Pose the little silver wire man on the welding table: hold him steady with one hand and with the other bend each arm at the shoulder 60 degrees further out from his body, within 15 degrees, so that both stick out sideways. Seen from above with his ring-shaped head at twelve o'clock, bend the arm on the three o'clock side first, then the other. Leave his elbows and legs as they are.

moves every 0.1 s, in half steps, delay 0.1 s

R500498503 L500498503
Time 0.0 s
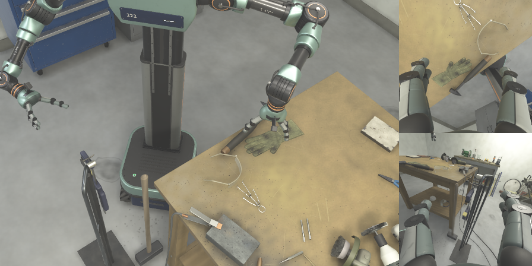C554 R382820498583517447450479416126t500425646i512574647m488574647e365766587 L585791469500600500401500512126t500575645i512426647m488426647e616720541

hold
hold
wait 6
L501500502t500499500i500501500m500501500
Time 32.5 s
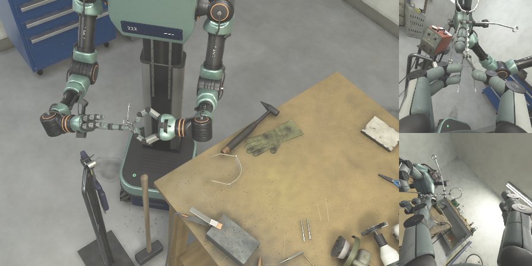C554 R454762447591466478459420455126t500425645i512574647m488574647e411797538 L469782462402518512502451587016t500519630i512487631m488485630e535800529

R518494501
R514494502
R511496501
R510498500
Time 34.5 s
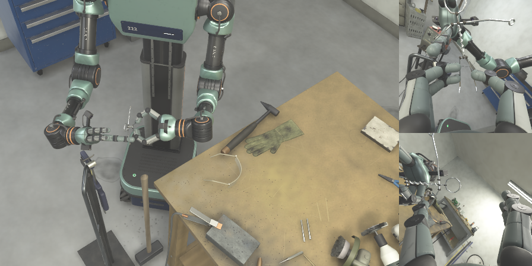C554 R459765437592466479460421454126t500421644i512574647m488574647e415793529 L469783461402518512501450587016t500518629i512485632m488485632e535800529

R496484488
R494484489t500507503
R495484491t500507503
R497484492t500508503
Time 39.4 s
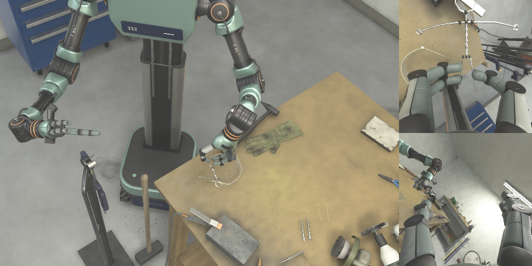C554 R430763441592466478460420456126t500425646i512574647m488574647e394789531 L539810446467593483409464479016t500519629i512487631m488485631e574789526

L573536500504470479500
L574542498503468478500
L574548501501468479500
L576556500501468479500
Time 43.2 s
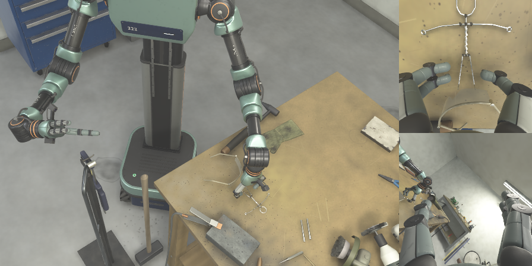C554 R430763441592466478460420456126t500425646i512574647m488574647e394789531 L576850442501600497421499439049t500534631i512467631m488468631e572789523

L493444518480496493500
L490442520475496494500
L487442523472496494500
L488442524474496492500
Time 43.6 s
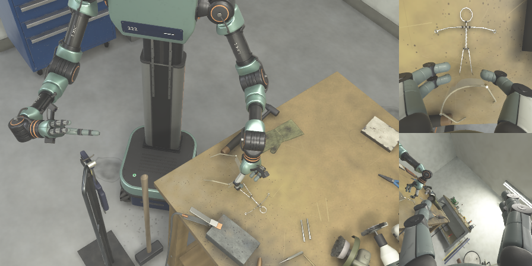C554 R430763441592466478460420456126t500425646i512574647m488574647e394789531 L575840444505599484422494438049t500534631i512467631m488468631e579789534

L490450520478498494500
L491460515481498495500
L496480508
hold
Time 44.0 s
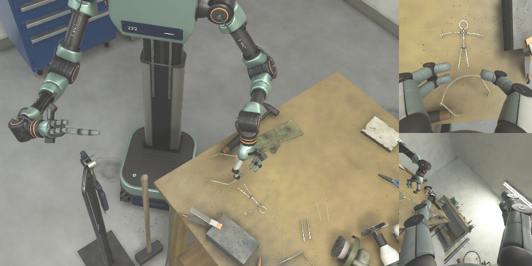C554 R430763441592466478460420456126t500425646i512574647m488574647e394789531 L573828448511593465423486437049t500534631i512467631m488468631e587786544

hold
L498498501
hold
hold
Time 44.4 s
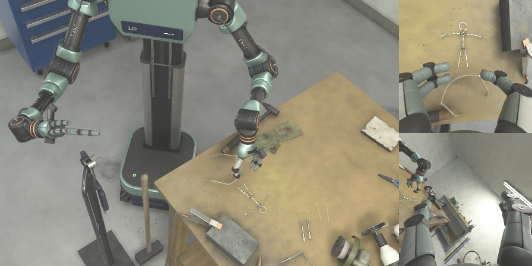C554 R430763440592466478460420456126t500425646i512574647m488574647e394789531 L573828448512593465423486437049t500534631i512467631m488468631e588786544

hold
R500498503
hold
hold
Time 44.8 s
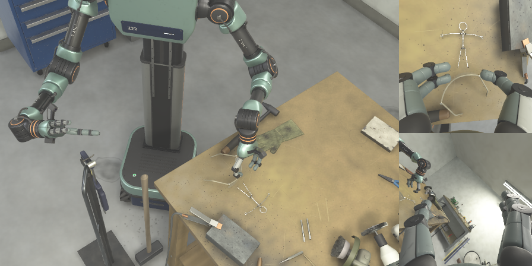C554 R430763441592466478460420456126t500425646i512574647m488574647e394789531 L573828448511593465423486437049t500534631i512467631m488468631e588786544

hold
hold
hold
hold
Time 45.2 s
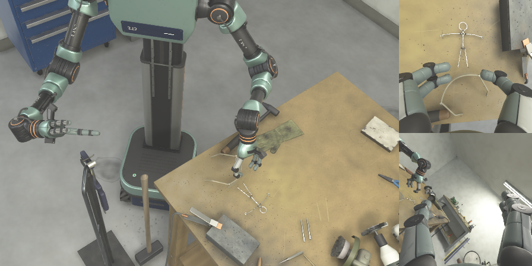C554 R430763441592466478460420456126t500425646i512574647m488574647e394789531 L573828448511593465423486437049t500534631i512467631m488468631e588786544

done
